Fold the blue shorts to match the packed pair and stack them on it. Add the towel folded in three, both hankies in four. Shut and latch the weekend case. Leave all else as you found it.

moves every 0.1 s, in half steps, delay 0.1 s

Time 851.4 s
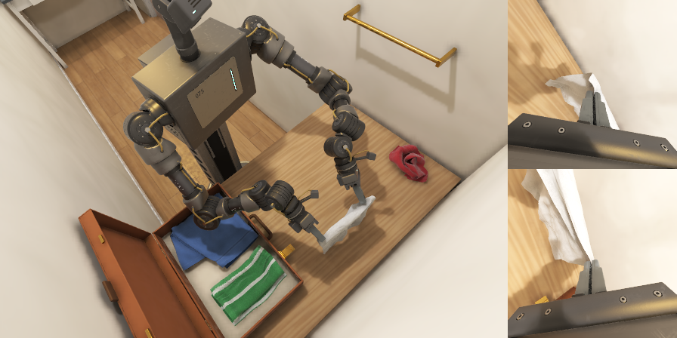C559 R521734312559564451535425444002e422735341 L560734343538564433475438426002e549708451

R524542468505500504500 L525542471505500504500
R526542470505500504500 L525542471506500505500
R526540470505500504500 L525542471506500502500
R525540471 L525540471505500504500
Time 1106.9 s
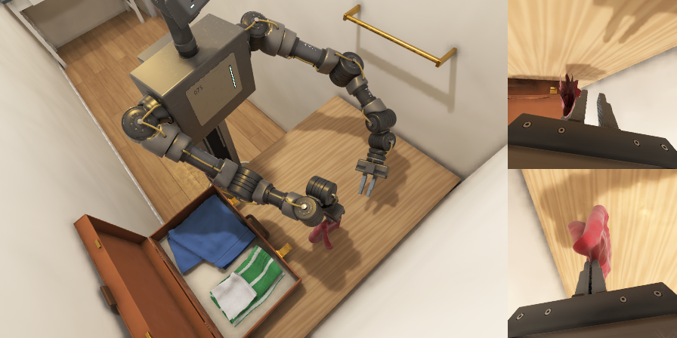C559 R532749334521597489430523568002e460707354 L568758359465552422582477448019e559693462

hold
hold
R506500502498500496500
R513500503498500493500e487516497
R520500501495502488500e481518492
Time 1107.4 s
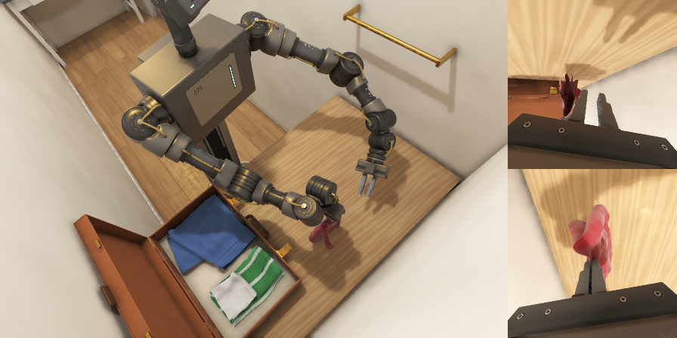C559 R533749334522597488430524568002e460707354 L568758359465552422582477448019e559693462

R528498501493502484500e477518483
R537498503491502479500
R541498504490500478500
R541498504489500475500
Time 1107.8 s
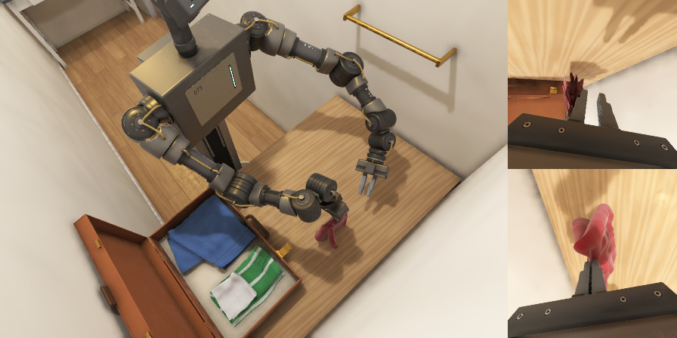C559 R539749335532593483435535567002e456710351 L568758359465552422582477448019e559693462

R541498504489502475500
R541502504488504480500
R544506503486506483500
R540512502483508483500
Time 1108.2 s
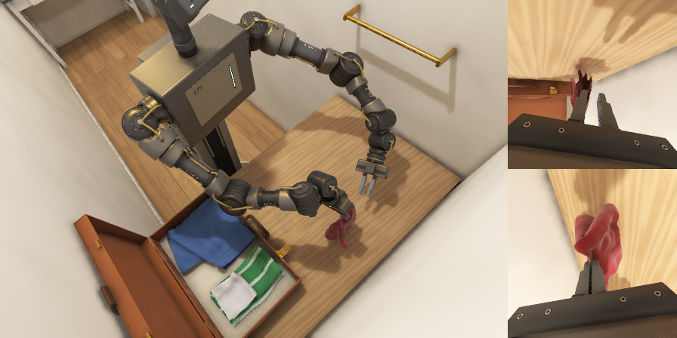C559 R548749335545586475442549565002e452711345 L568758359465552422582477448019e559693462

R536516501482508484500
R518520500486506488500
R502520501492504494500
R485522505
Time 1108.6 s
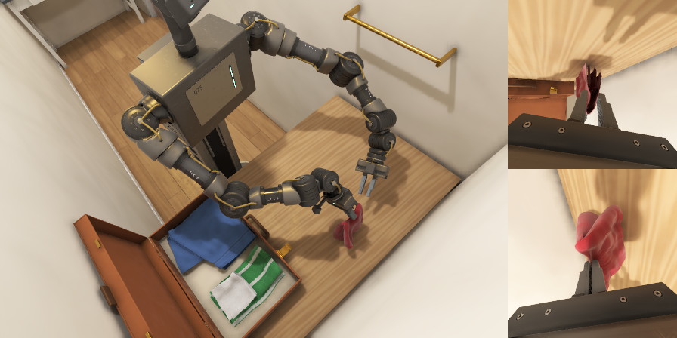C559 R553753336551579464450560562002e452709342 L568758359465552422582477448019e559693462

R475524511
R470526514
R469524515
R467520514
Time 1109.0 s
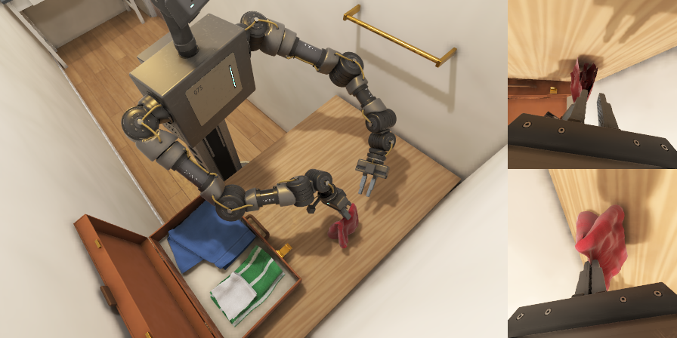C559 R549758338551578464450561562002e448713341 L568758359465552422582477448019e559693462

R467518514
R467516514
R467514514
R470516517
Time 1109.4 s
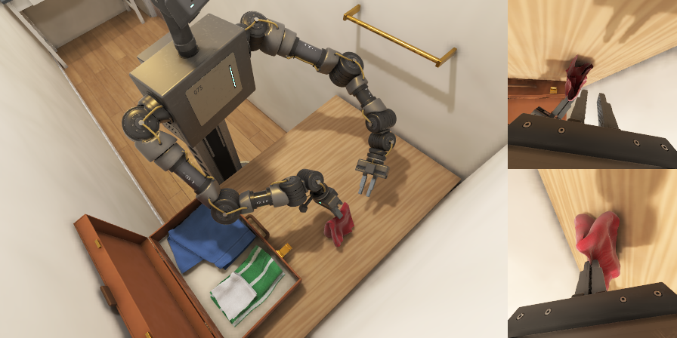C559 R542762341551578464450561562002e442717340 L568758359465552422582477448019e559693462

R471518515
R473522516
R474522518
R477526517
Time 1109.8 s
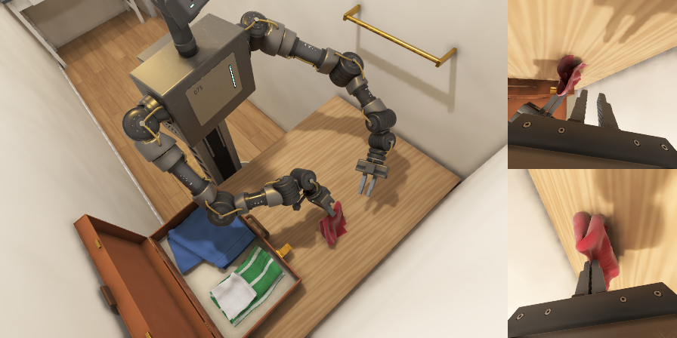C559 R537765343551578464450561562002e437721339 L568758359465552422582477448019e559693462

R477526517
R479526519
R480524520
R482526519
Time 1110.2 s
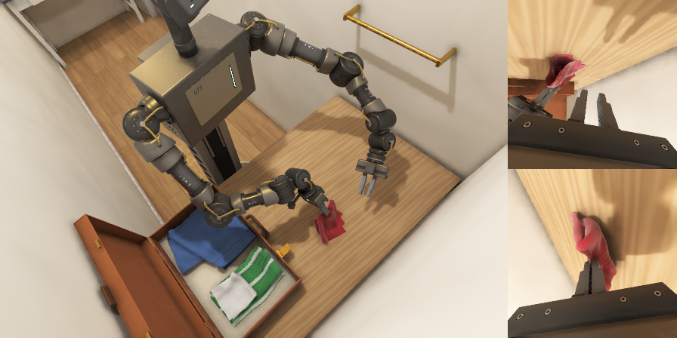C559 R533770347551578464450561562002e434723339 L568758359465552422582477448019e559693462

R480528517
R480528517
R482526519
R484524518
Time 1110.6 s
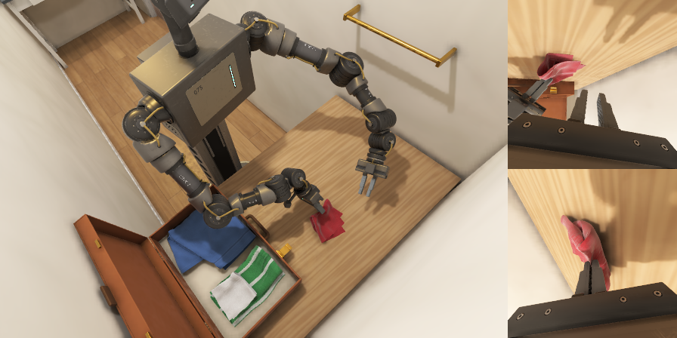C559 R528776351551578464450561562002e432724339 L568758359465552422582477448019e559693462

R484522515
R488518511
R494512508
R497506503
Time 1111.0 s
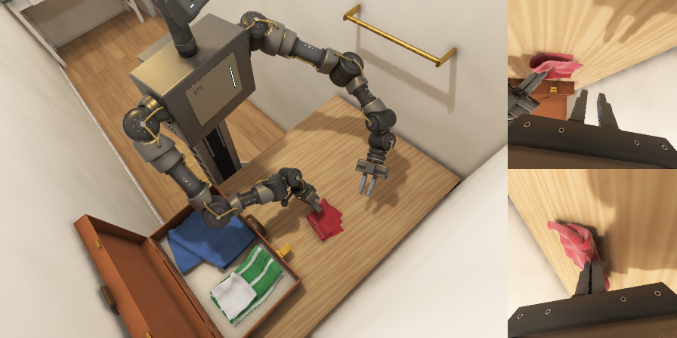C559 R526780354551578464450561562002e431725338 L568758359465552422582477448019e559693462

hold
hold
R499500502498500499516
hold
hold
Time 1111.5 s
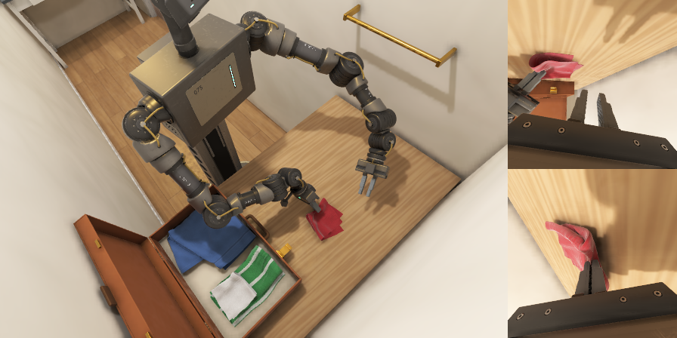C559 R526781354551578464450561562006e431724338 L568758359465552422582477448019e559693462

hold
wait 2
R499498502
R493494505
R487488512500500500505
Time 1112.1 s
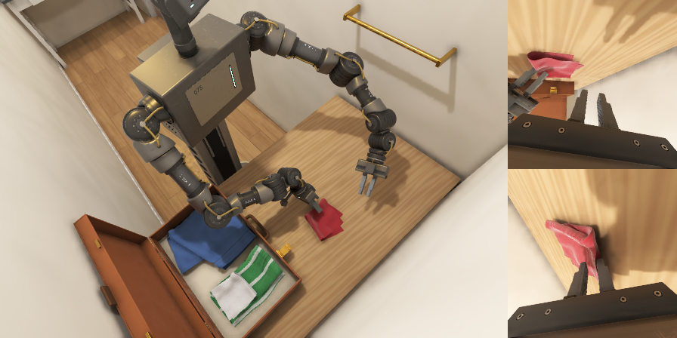C559 R526780355551578463451562561018e431724338 L568758359465552422582477448019e559693462

R480484517
R480480517500498500509
R480476512500496500500
R482472506500488503500
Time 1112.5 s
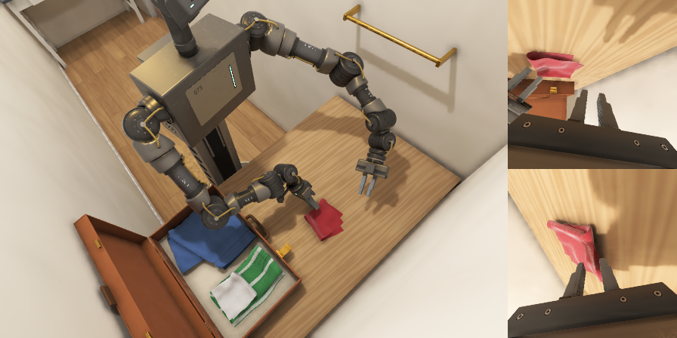C559 R522778357551578464450561561027e429726338 L568758359465552422582477448019e559693462

R483470501498478506500
R483472496496472507505
R482474493495470506500
R482480490496470505500
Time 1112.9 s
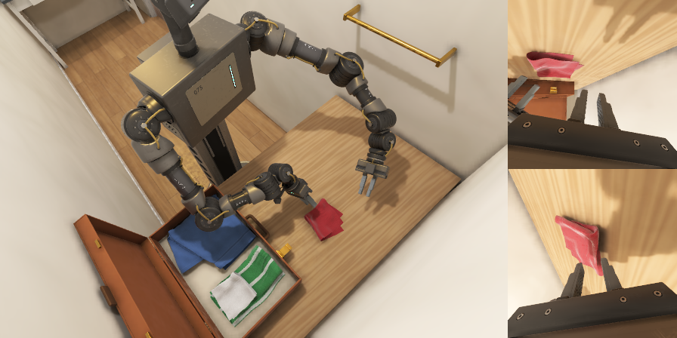C559 R518771358553579470439560552032e423728338 L568758359465552422582477448019e559693462

R483486489496470505500
R483492486498470506503
R483494486496470507500e485502493
R483496483495470506500e489496485
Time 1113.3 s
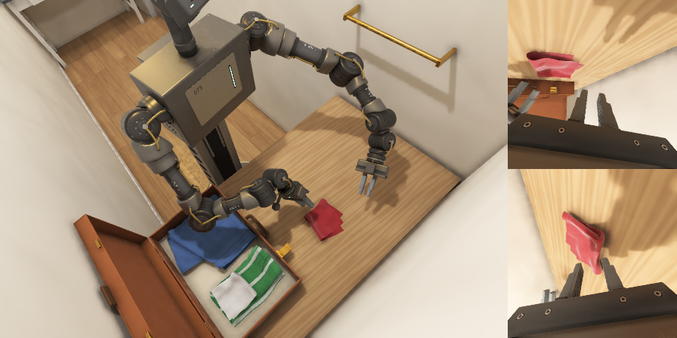C559 R515769355556581480428559536035e417731338 L568758359465552422582477448019e559693462

R483496480495470506500
R484500479496470505500
R486498480499474504500
R489500482499478504503
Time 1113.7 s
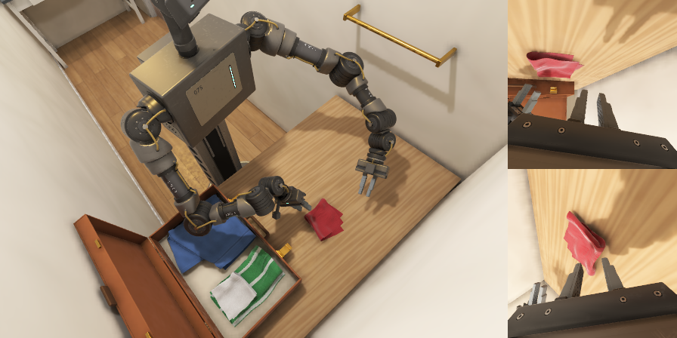C559 R512768352556582489420557518035e415730335 L568758359465552422582477448019e559693462

R490498487497484503500
R494500492499490502500
R497500497
hold
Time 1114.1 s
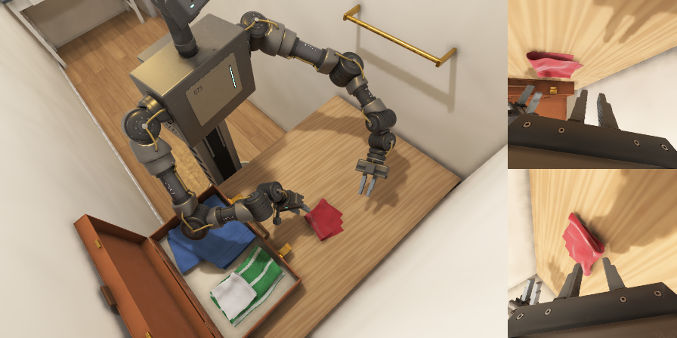C559 R510768349556583494418556510038e414728331 L568758359465552422582477448019e559693462

hold
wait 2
R501504498
R504510498
R506518500
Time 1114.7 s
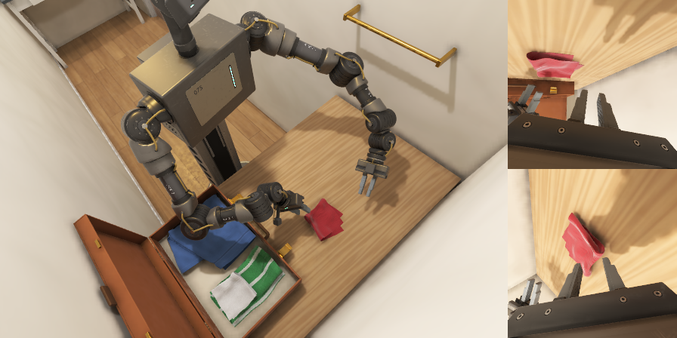C559 R510768349555583494418556510038e414728331 L568758359465552422582477448019e559693462

R508522499
R511526496
R512528495
R511532493
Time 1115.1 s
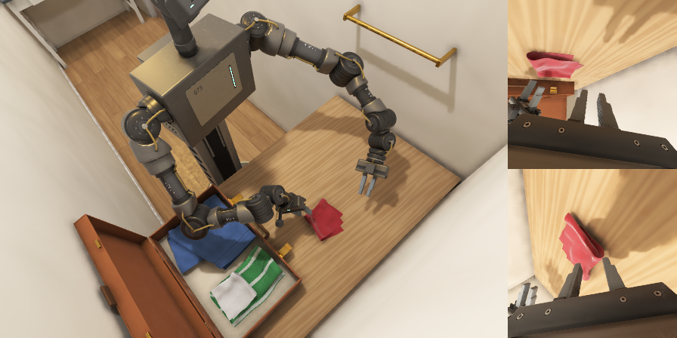C559 R512773349555583494417556510038e413728331 L568758359465552422582477448019e559693462

R511532496
R510528498
R510524498
R507518498
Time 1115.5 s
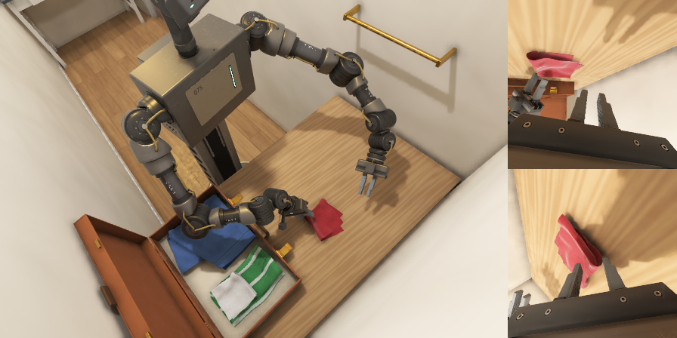C559 R514779348555583494417556510038e413729332 L568758359465552422582477448019e559693462

R505512497
R501506498
hold
hold
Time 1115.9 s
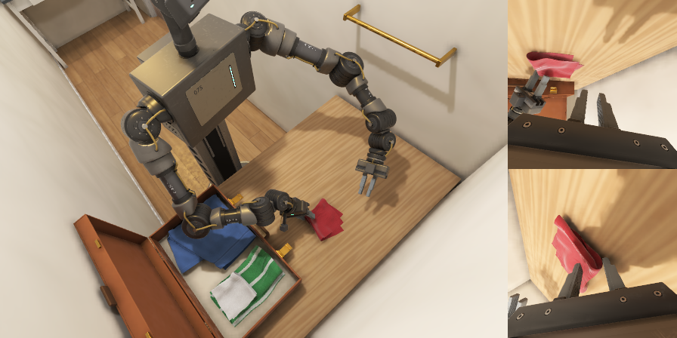C559 R515782347555583494418556510038e413729332 L568758359465552422582477448019e559693462

R500500500500500500492
hold
hold
R500500500
R500500500500500500492
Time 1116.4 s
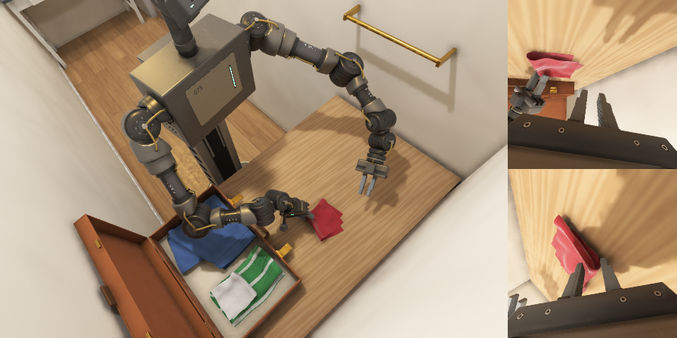C559 R515782347555583494418556510030e413729332 L568758359465552422582477448019e559693462

R500502500
R500502500500500500490
R500502500500500500490
R499502502
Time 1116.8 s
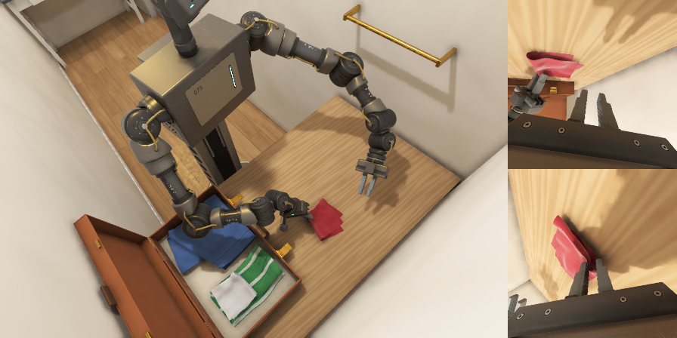C559 R515782347555583494418556510015e413729332 L568758359465552422582477448019e559693462

hold
hold
hold
R500500500498500499494
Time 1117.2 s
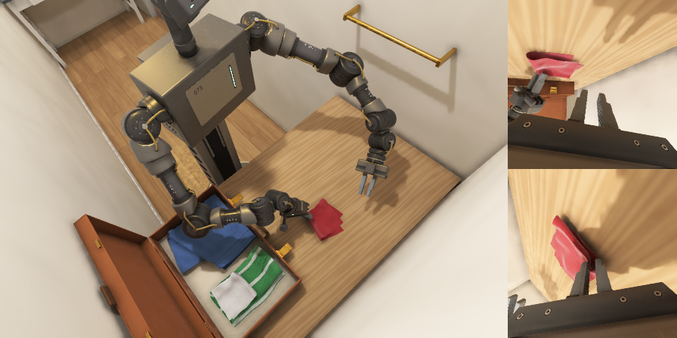C559 R515782348555583494418556510013e413729332 L568758359465552422582477448019e559693462

R500502500498500499494
R500502500500500500495
hold
hold
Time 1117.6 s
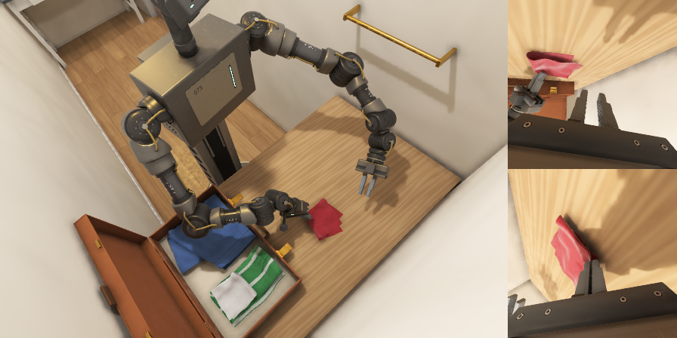C559 R515783348556583494418556510002e413729332 L568758359465552422582477448019e559693462

hold
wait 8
R503492500
R507484498
R513472498
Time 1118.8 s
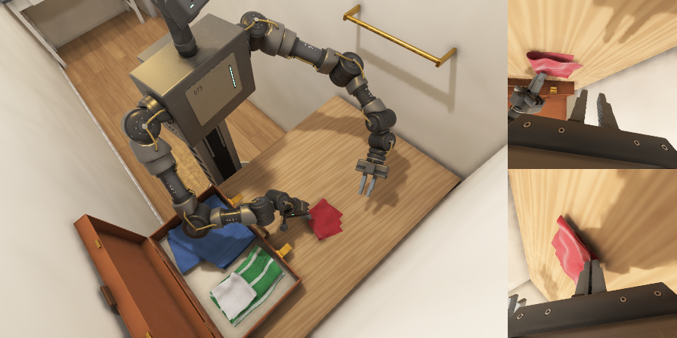C559 R516782347556583494418556510002e413729332 L568758359465552422582477448019e559693462

R515464497
R520456498
R522450495499500502500
R524446497499500504500
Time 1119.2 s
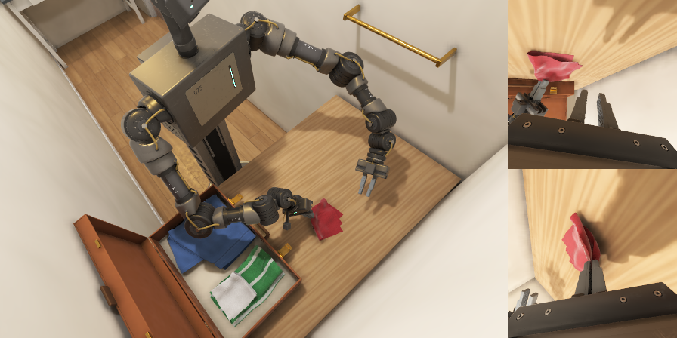C559 R519774347556583494418556510002e417727332 L568758359465552422582477448019e559693462

R524448497500500506500
R525448495501500508500
R524450494499500510500
R522448495499500510500
